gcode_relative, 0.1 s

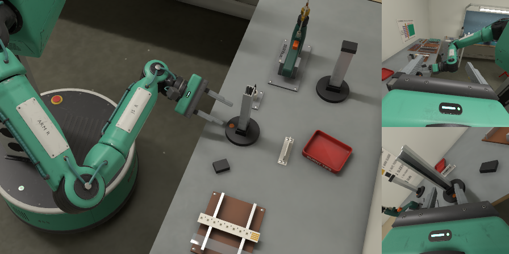R 628 -155 75, 94 -20 -29, -33 -78 -54, 45. L 518 80 287, -15 -99 -7, -98 15 -10, 110. Camera 662 -932 1157, -9 55 -83, 99 17 1

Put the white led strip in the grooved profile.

T1 G91 G1 X-3.4 Y-4.8 Z2.3 A7.5 B0.7 C-2.4 S45.4
